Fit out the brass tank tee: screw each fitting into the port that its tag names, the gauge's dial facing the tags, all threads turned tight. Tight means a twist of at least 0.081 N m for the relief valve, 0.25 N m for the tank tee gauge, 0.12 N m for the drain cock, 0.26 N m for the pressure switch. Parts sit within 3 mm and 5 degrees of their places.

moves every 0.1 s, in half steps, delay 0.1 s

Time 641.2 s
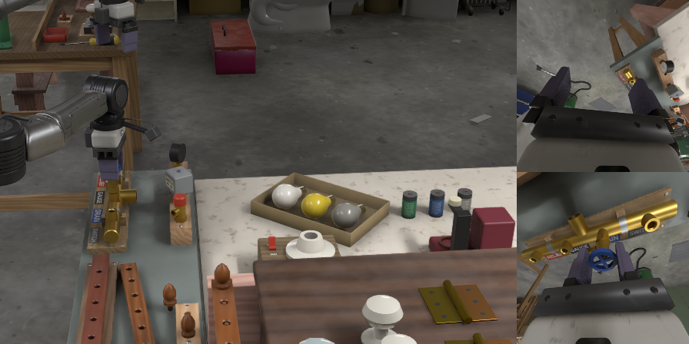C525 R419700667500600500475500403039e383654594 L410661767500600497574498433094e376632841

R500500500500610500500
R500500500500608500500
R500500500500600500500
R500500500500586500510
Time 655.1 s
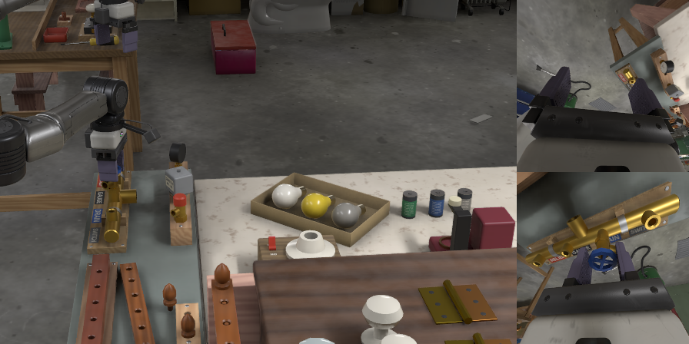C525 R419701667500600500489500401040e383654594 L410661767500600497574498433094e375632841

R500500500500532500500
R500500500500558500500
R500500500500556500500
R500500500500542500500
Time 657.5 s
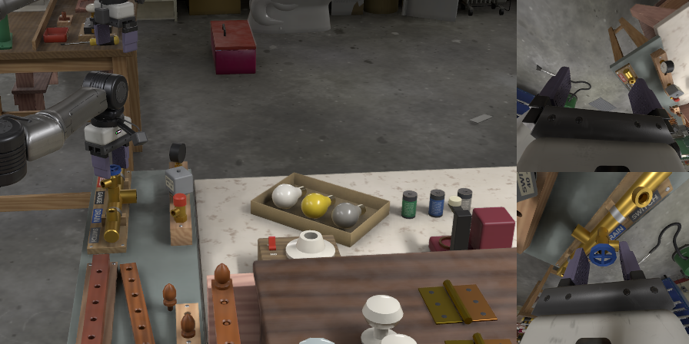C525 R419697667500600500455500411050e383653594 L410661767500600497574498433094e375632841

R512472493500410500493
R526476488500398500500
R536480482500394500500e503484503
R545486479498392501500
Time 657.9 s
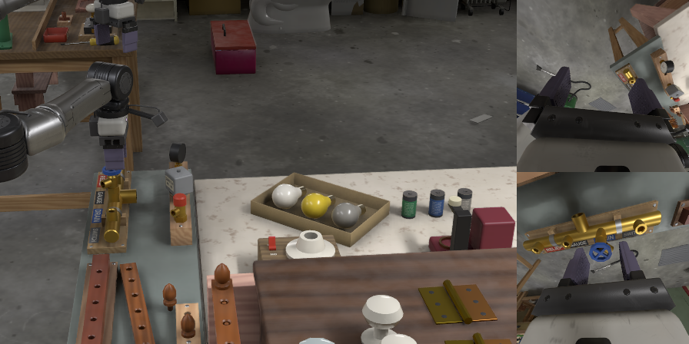C525 R423692666500600500516500401049e383652594 L410661767500600497574498433094e375632841

R551494477500392500500
R555498475500392500500
R554500473500392500500
R554500473499392498500
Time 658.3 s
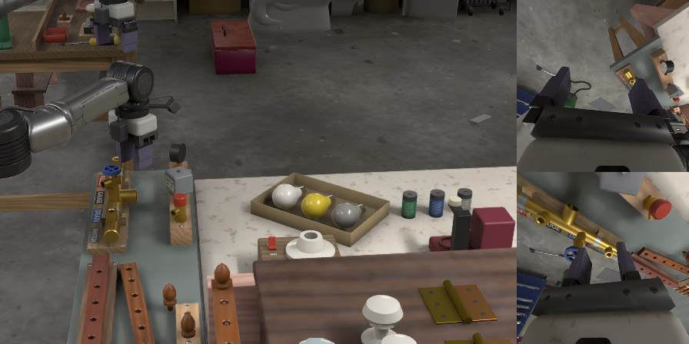C525 R436691660500600500588501452043e385650596 L410661767500600497574498433094e375632841

R555502475499392498500e510492509
R555504475500392500500
R553508476500392500500
R549514477500390500500
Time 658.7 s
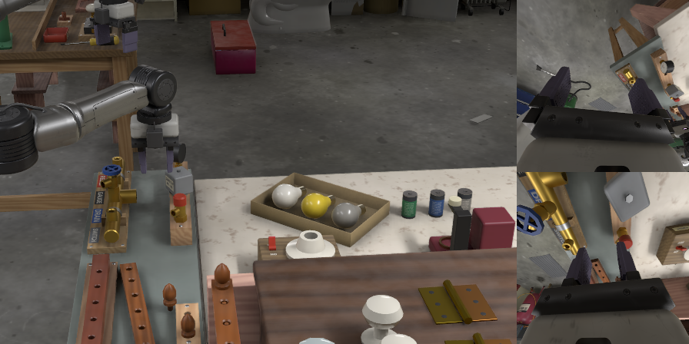C525 R446692655500600500598500520043e387649598 L410661767500600497574498433094e375632841

R542520480499392498500
R532524484499392498500
R523524487500392500500
R516522492498394501500
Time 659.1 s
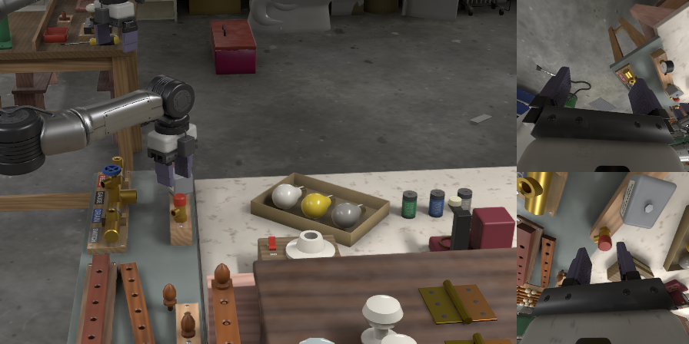C525 R455697650500600500544500590043e390652601 L410661767500600497574498433094e375632841

R509520496500398500500
R504516499500420500500e503498503
R502512499500448500500
R502504499499474498500
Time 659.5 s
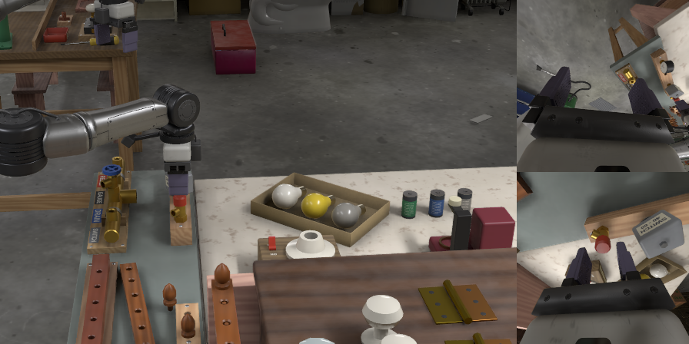C525 R457700650500600500486500599043e391652602 L410661767500600497574498433094e375632841

R500502500
hold
hold
hold
R500510500
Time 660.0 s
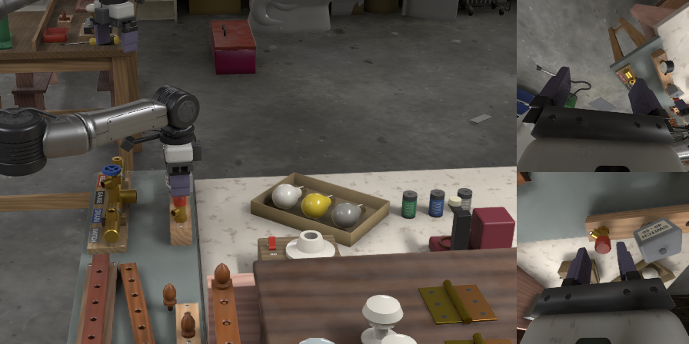C525 R457700650500600500482500598043e390652602 L410661767500600497574498433094e375632841

R500520500500498500500
R498524501
R500524500
R500522500
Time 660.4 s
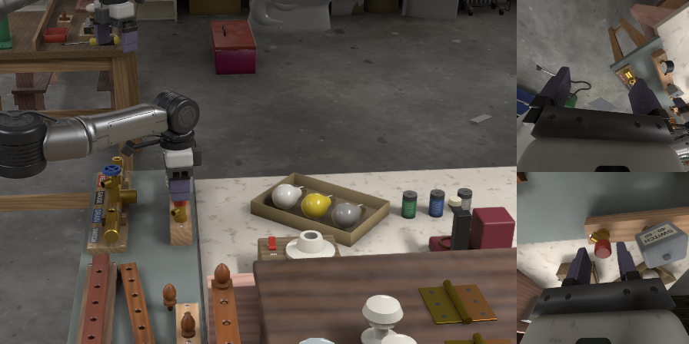C525 R456705650500600500481500598043e390654602 L410661767500600497574498433094e375632841

R500518500500500500472
R500512500
R500506500
hold
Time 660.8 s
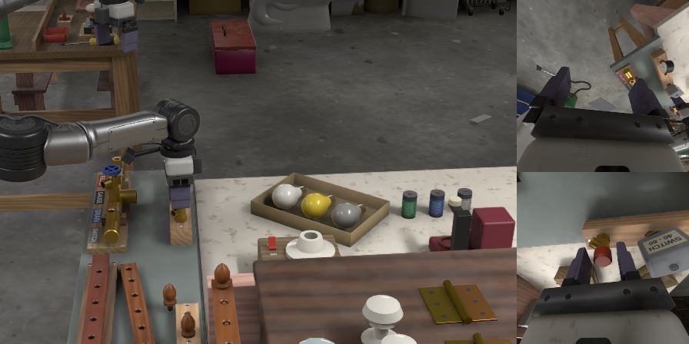C525 R457708650500600500481500598041e390655602 L410661767500600497574498433094e375632841

hold
hold
hold
hold
R500482500
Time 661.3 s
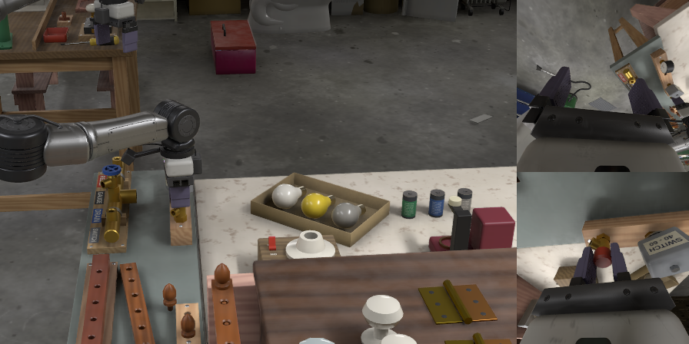C525 R456708650500600500481500598026e390656602 L410661767500600497574498433094e375632841

R500458500
R495428508
R487406522
R472398545501502502500
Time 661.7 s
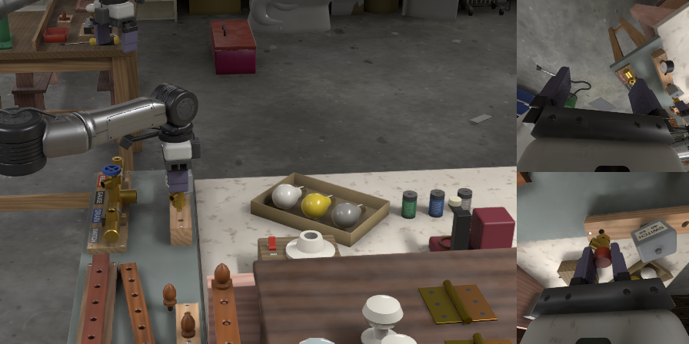C525 R456697651501600500481500598026e390652601 L410661767500600497574498433094e375632841

R456404566
R443424581500502500500
R434442593
R431464601e523474532
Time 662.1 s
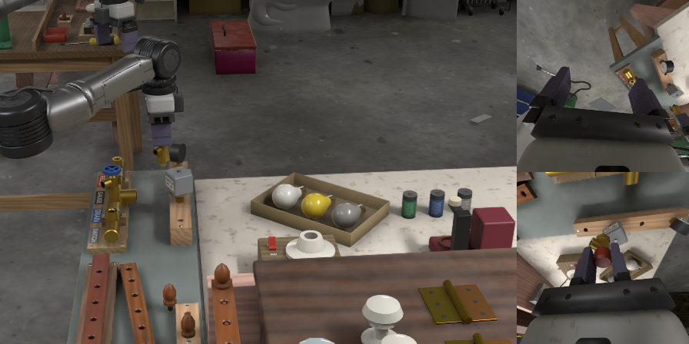C525 R445678666501600500483500599026e392644604 L410661767500600497574498433094e375632841

R429480606501502502500
R427492608
R425506607501502502500
R426522605
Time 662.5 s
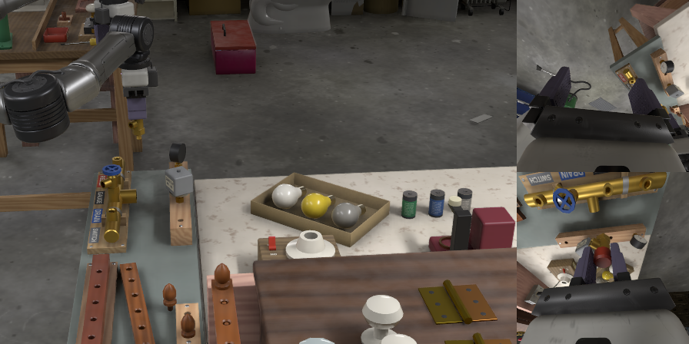C525 R428674691500600500484500599026e400641615 L410661767500600498574498433094e375632841

R432540598500502500500
R447558580
R462566557503502501500
R479556529
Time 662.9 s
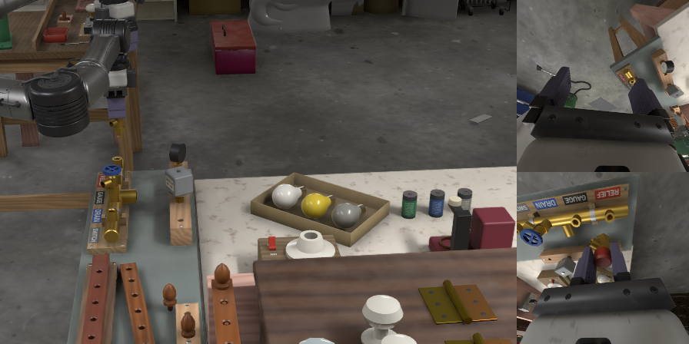C525 R417684707500600499485501599026e405644626 L410661767500600498574498433094e375632841

R491540510
R499520503
R500506500
hold
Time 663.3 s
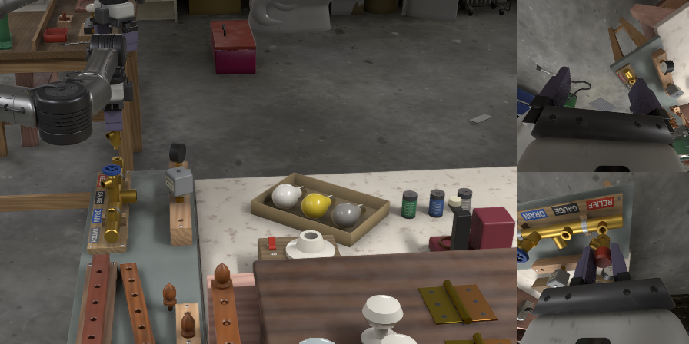C525 R415691710500600500486499599026e406649628 L410661767500600497574498433094e375632841

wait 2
R500508500
R500518500e500500500
R500524500e499508498
R500524500e499510498
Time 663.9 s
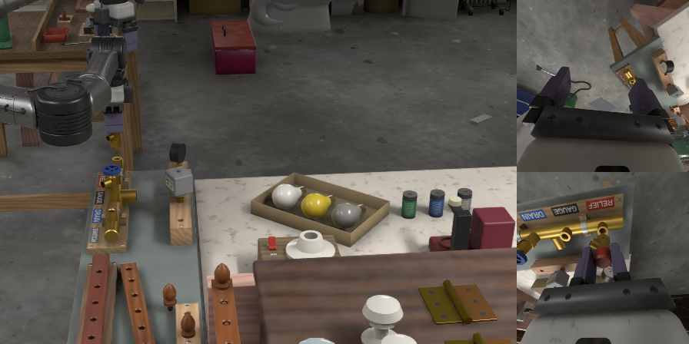C525 R415693710500600500486500599026e406650628 L410661767500600497574498433094e375632841

R500522500e500510504
R500520500
R500518500
R500516500
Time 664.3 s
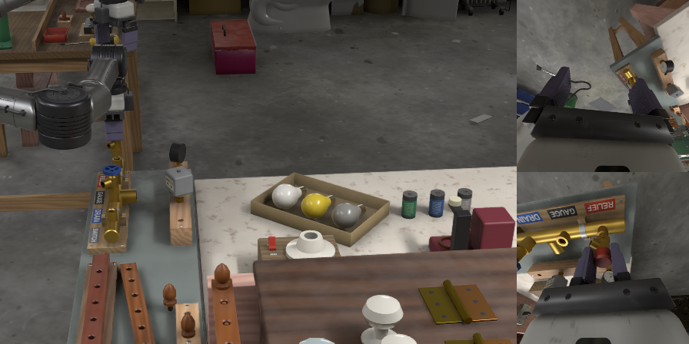C525 R415698710500600500486500599026e406653628 L410661767500600497574498433094e375631841

R500508500
hold
hold
R500504500500528500500
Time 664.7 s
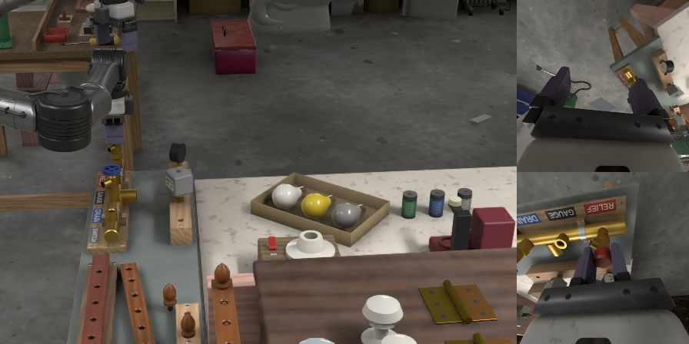C525 R415699710500600500486500599026e406653628 L410661767500600497574498433094e375631841

R500504500500560500500
R500504500500588500500
R500502500500608500500
R500502500500616500500
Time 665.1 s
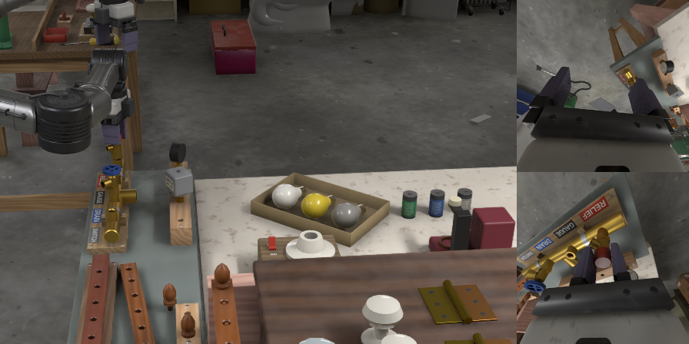C525 R415699710500600500544500590026e406654628 L410661767500600497574498433094e375631841

R500502500500618500500
R500502500500618500500
R500502500500618500500e500502500
R500502500500618500500
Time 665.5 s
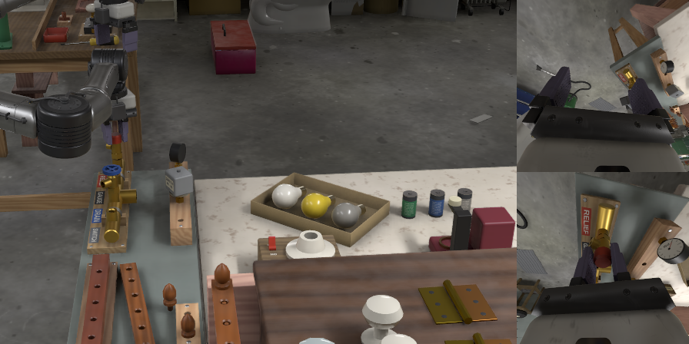C525 R415699710500600500597500523026e406656629 L410661767500600497574498433094e375631841

R500502500500616500500
R500500500500616500500
R500500500500616500500
R500500500500616500500
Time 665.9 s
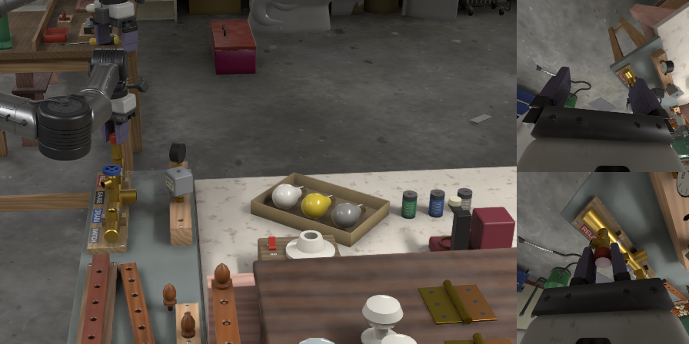C525 R415700710500600500586500449026e406657629 L410661767500600497574498433094e375631841

R500500500500616500500
R500500500500616500500
R500500500500616500500e499502498
R500500500500616500500
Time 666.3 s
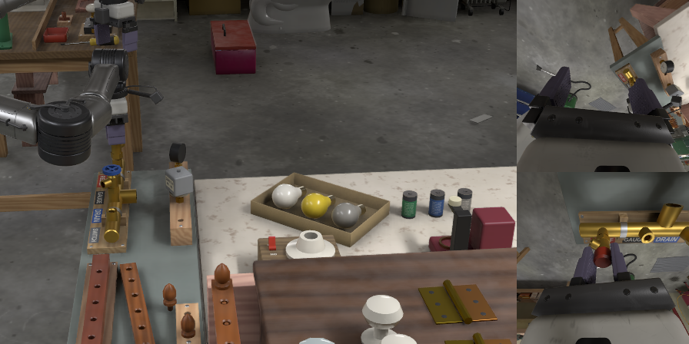C525 R415700710500600500506500400026e405660629 L410661767500600497574498433094e375631841

R500500500500616500500
R500500500500616500500
R500500500500614500500
R500500500500596500500
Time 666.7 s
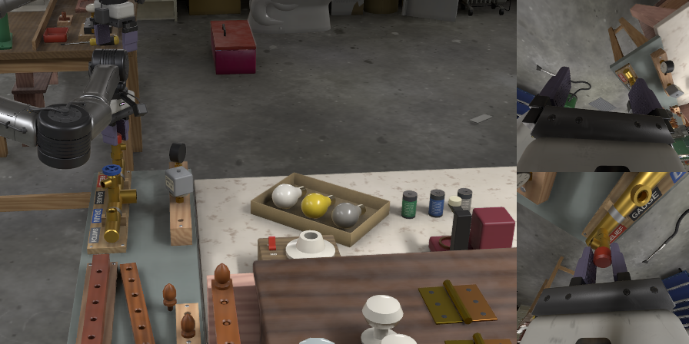C525 R415700710500600500436500423026e405661629 L410661767500600497574498433094e375631841

R500500500500574500510
R500500500500544500500
R500500500500518500500
hold
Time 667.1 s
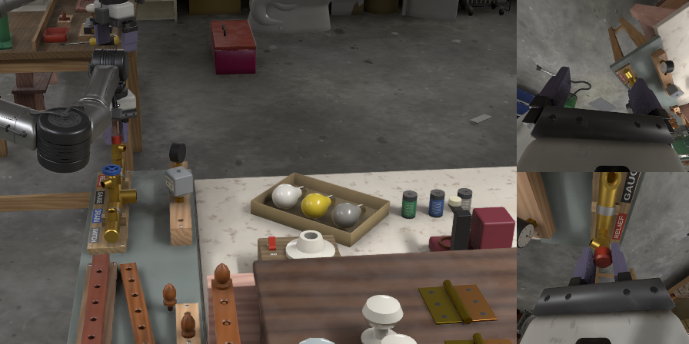C525 R415700710500600500408500461036e405664629 L410661767500600497574498433094e375631841

hold
R498500501500500500500
hold
R500500500
hold
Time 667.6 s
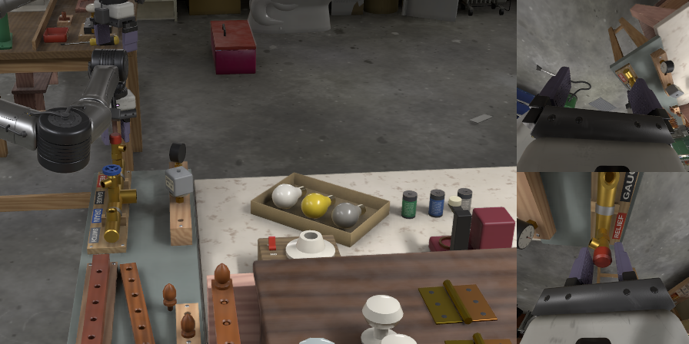C525 R415700710500600500408500462036e405664629 L410661767500600497574498433094e375631841

hold
R500500500500476500500
R500500500500446500500
R500500500500416500500
R500500500500396500500
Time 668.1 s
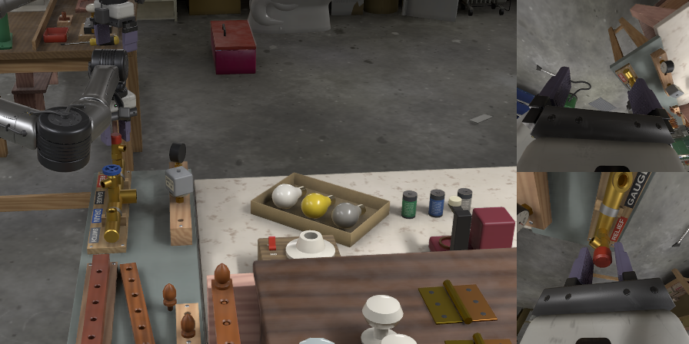C525 R415700710500600500428500431036e405663629 L410661767500600497574498433094e375631841

R500500500500386500500
R500500500500384500500
R500500500500384500500e502482495
R500500500500384500500
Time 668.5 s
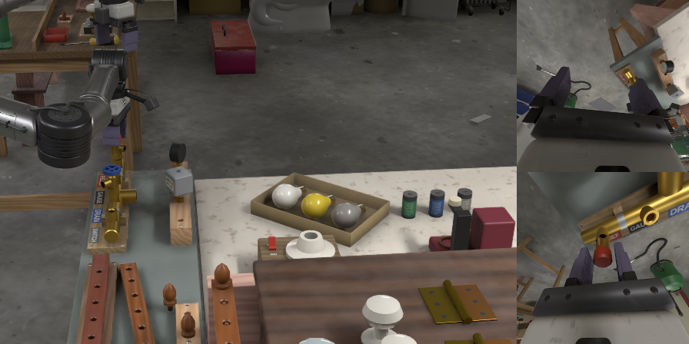C525 R415700710500600500505500400036e405660629 L410661767500600497574498433094e375631841

R500498500500384500500
R500498500500384500500
R500500500500384500500
R500502500500384500500
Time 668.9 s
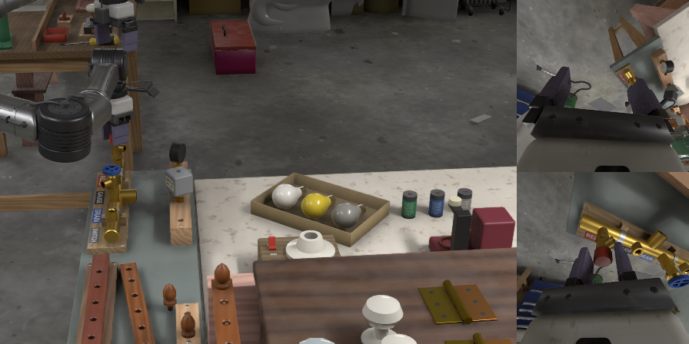C525 R415699710500600500573500432036e406658629 L410661767500600497574498433094e375631841

R500500500500384500500
R500500500500384500500
R502500499500384500500
R502500499500384500500e501484497
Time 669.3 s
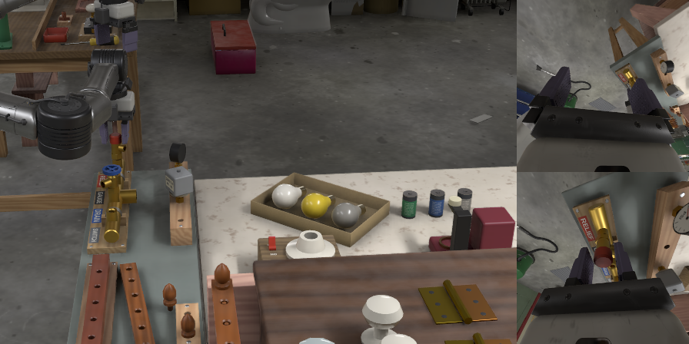C525 R415700710500600500597500523036e406657629 L410661767500600497574498433094e375631841

R500500500500384500500
R500500500500384500500
R500498500500384500500
R500500500498384501500
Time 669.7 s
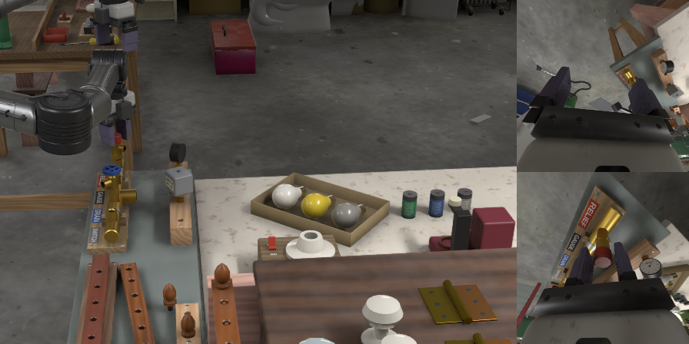C525 R415700710500600500555499584036e406655628 L410661767500600497574498433094e375631841

R500500500498384501500
R500500500500384500500
R500500500500384500500
R500500500500388500500
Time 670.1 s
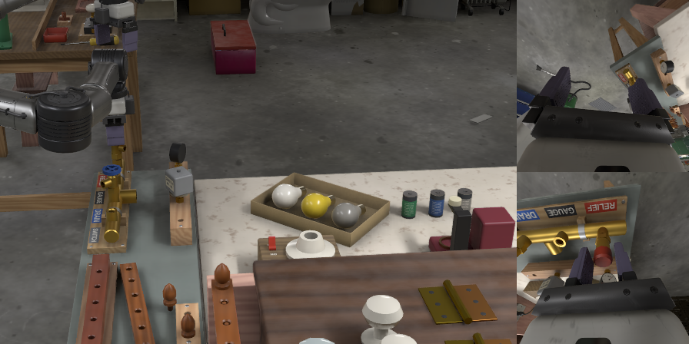C525 R415700710500600500461500592036e406653628 L410661767500600497574498433094e375631841

R500500500500408500500
R500500500500432500479e501490502
R500500500500460500500
R500500500500484500500
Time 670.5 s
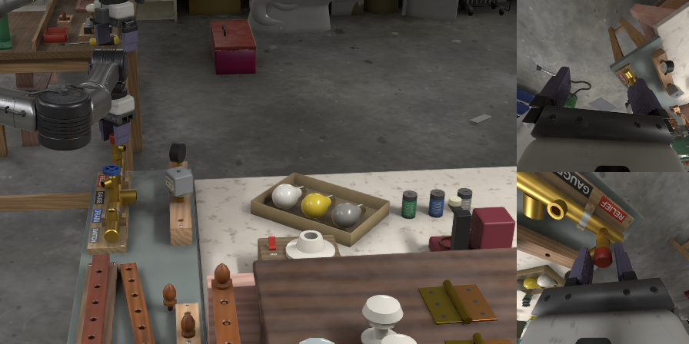C525 R415699710500600500420500560035e406652628 L410661767500600497574498433094e375631841

hold
R500500500
hold
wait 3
R500500500500524500500
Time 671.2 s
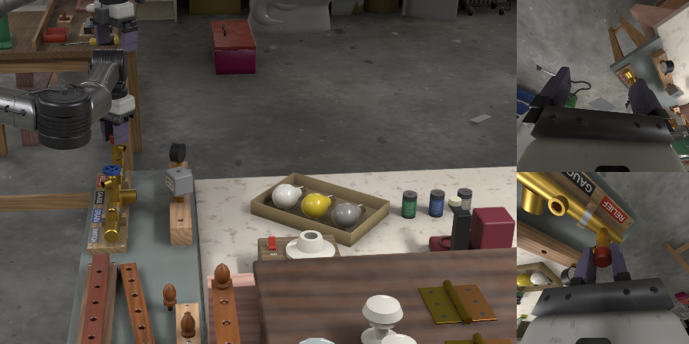C525 R415700710500600500419500558026e406652628 L410661767500600497574498433094e375631841

R500500500500554500500
R500500500500582500500
R500500500500604500500
R500500500500614500500
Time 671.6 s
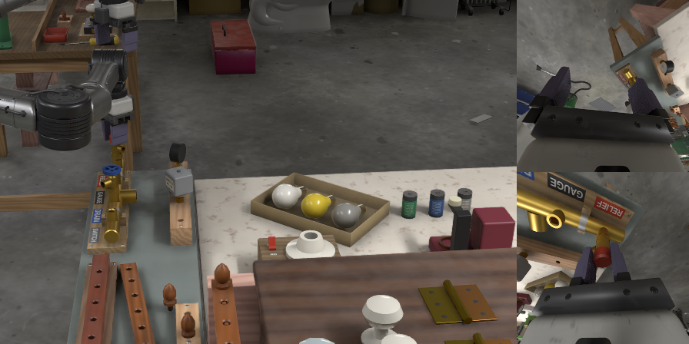C525 R415700710500600500445500584026e406653628 L410661767500600497574498433094e375631841

R500500500500616500500
R500500500500616500500e500502500
R500500500500616500500
R500500500500616500500
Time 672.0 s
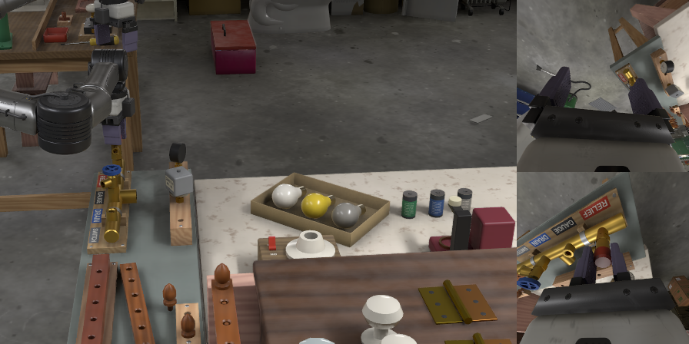C525 R415700710500600500538500592026e406654629 L410661767500600497574498433094e375631841

R500500500500616500500
R500500500500616500500
R500500500500616500500
R500500500500616500500
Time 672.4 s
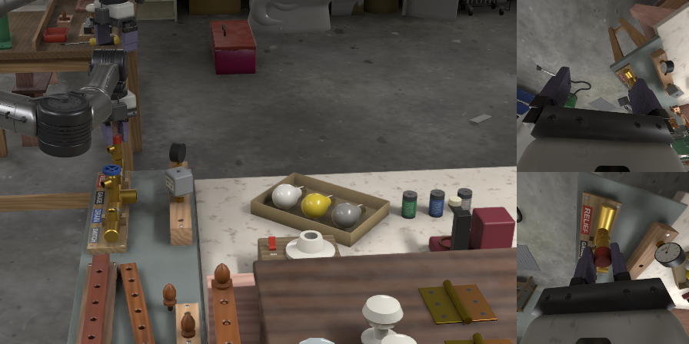C525 R415700710500600500591500541026e406656629 L410661767500600497574498433094e375631841

R500500500500616500500e499502498
R500500500500616500500
R500500500500616500500
R500500500500616500500
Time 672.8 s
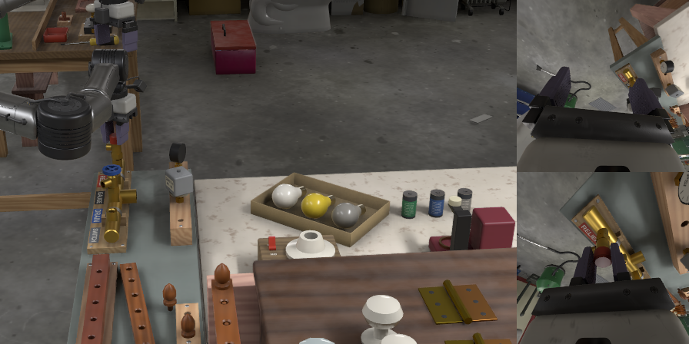C525 R415700710500600500590500456026e406657629 L410661767500600497574498433094e375631841

R500500500500616500500
R500500500499616498500
R500500500499616498500
R500500500500616500500
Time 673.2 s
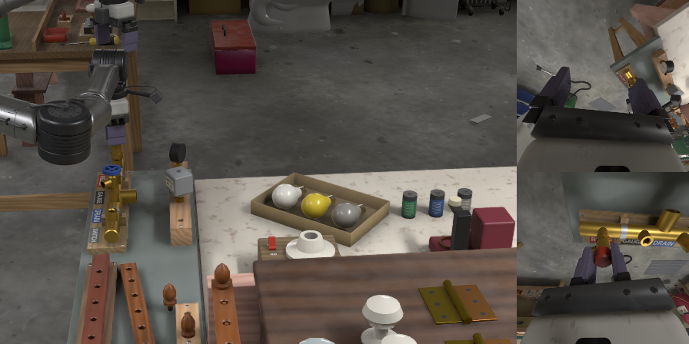C525 R415700710500600500514500401026e405661629 L410661767500600497574498433094e375631841

R500500500500616500500e499504498
R500500500499616498500
R500500500500612500500
R500500500500592500500
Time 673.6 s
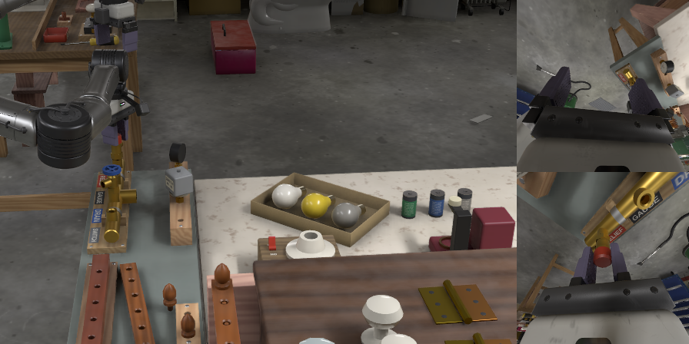C525 R415700710500600500433500426026e405662629 L410661767500600497574498433094e375631841

R500500500500568500510
R500500500500540500500
R500500500500516500500
R500500500500504500500
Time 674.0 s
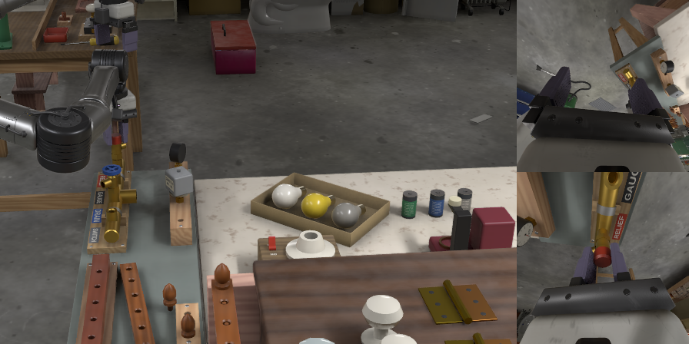C525 R415700710500600500408500460026e405664629 L410661767500600497574498433094e375631841

hold
hold
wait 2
R500500500500452500500
R500500500500406500500
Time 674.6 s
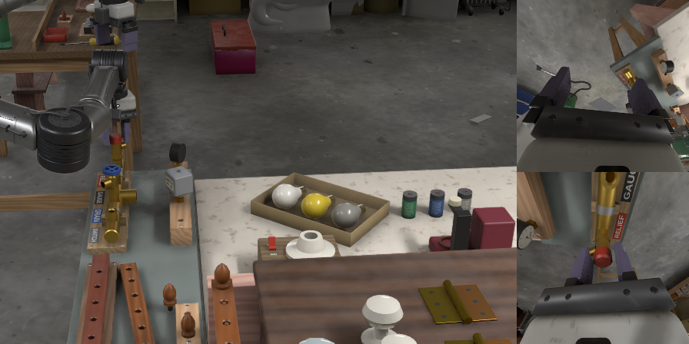C525 R415700710500600500409500458036e405663629 L410661767500600497574498433094e375631841

R500500500500388500500
R500500500499384498500
R500500500499384498500
R500500500500384500500
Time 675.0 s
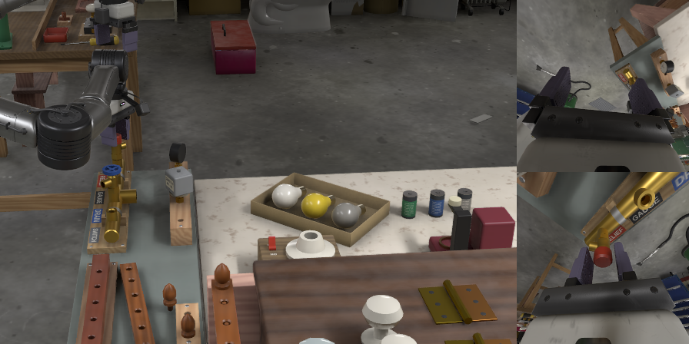C525 R415700710500600500461500408036e405662629 L410661767500600497574498433094e375631841

R500500500500384500500e502482499
R500500500500384500500
R500500500500384500500
R500500500500384500500
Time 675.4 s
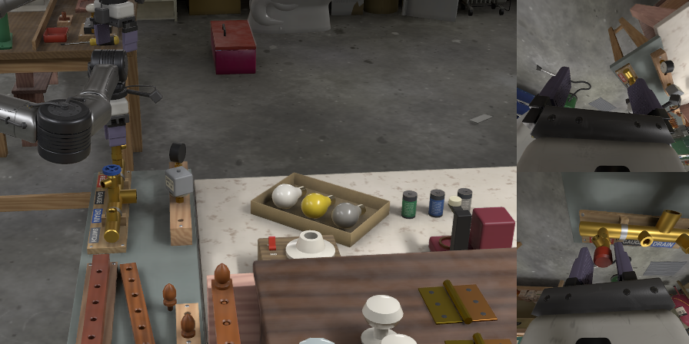C525 R415700710500600500555500417036e405658629 L410661767500600497574498433094e375631841

R500500500500384500500
R500500500498384501500
R500500500500384500500
R500498500500384500500
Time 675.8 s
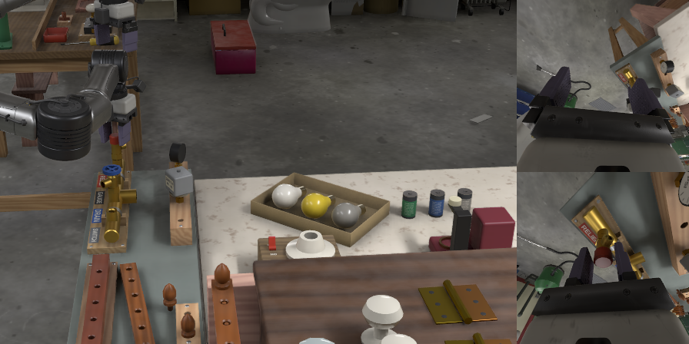C525 R415700710500600500599500488036e406657629 L410661767500600497574498433094e375631841

R502498499500384500500
R500500500500384500500
R500502500500384500500
R500500500500384500500
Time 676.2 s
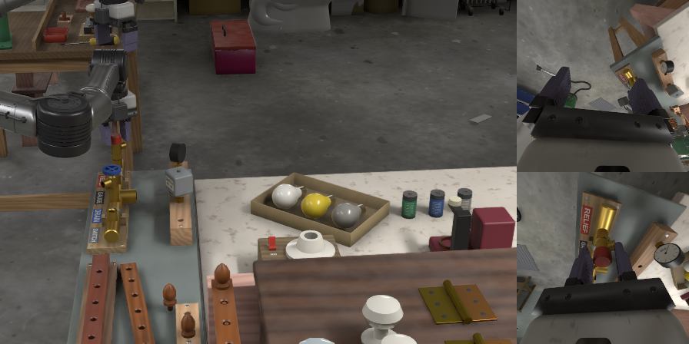C525 R415700710500600500573500569036e406655629 L410661767500600497574498433094e375631841

R500500500500384500500e501484497
R500500500500384500500
R500500500500384500500
R500500500500384500500
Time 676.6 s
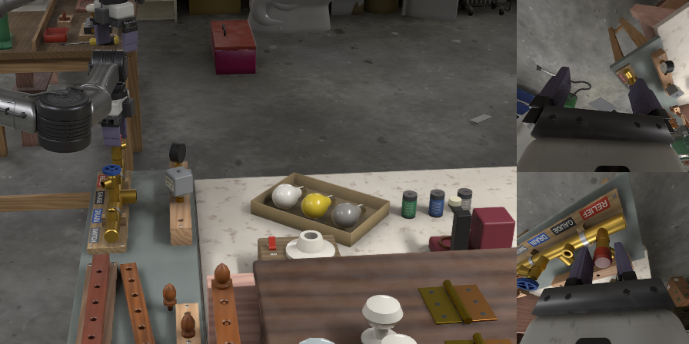C525 R415700710500600500505500600036e406653628 L410661767500600497574498433094e375631841

R500500500500386500500
R500500500498394501479
R500500500500432500500
R500500500500472500500
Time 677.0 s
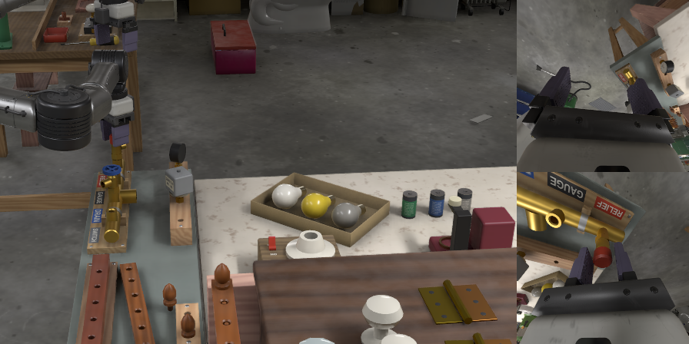C525 R415700710500600500429500570036e406652629 L410661767500600497574498433094e375631841

hold
hold
hold
hold
R500500500500546500500
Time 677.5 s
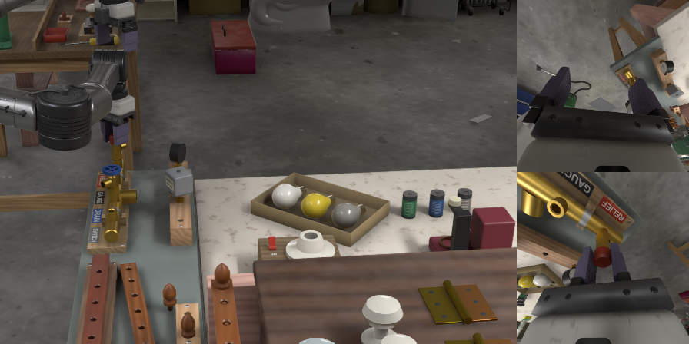C525 R415700710500600500421500561026e406652628 L410661767500600497574498433094e375631841

R500500500500594500500
R500500500500614500500
R500500500500616500500e500500500
R500500500500616500500
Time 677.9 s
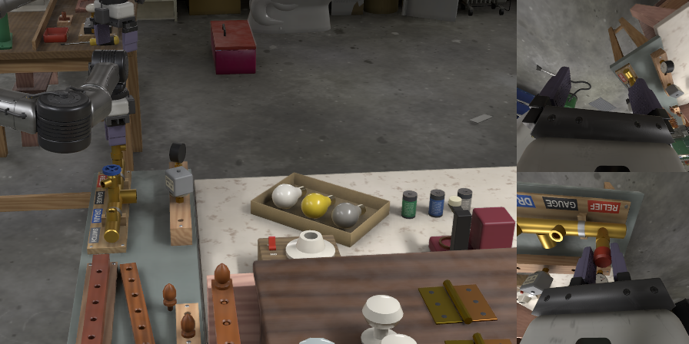C525 R415700710500600500476500597026e406654628 L410661767500600497574498433094e375631841

R500500500500616500500
R500500500500616500500
R500500500500616500500
R500500500500616500500
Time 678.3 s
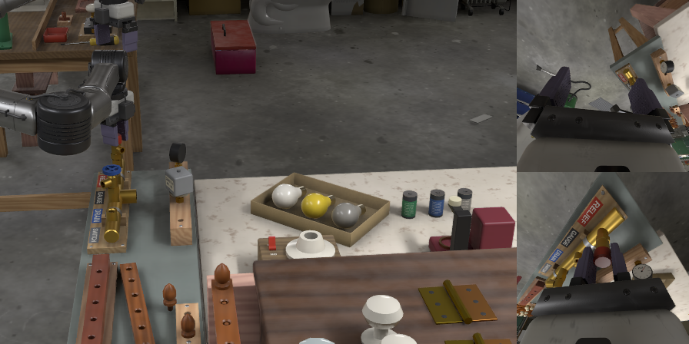C525 R415700710500600500559500581026e406655628 L410661767500600497574498433094e375631841

R500500500500616500500
R500500500500616500500e500504500
R500500500500616500500
R500500500500616500500
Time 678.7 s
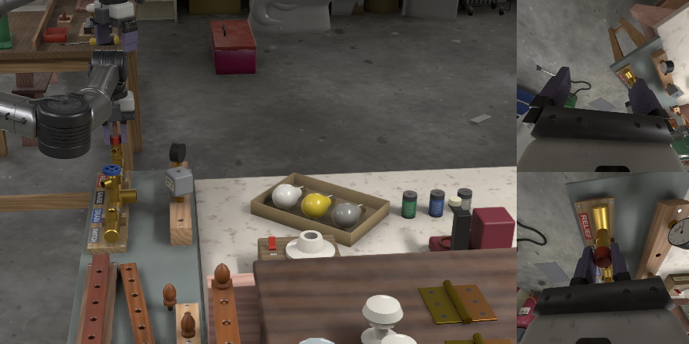C525 R415700710500600500600500496026e406657629 L410661767500600497574498433094e375631841

R500500500500616500500
R500500500500616500500
R500500500500616500500
R500500500500616500500e499502498
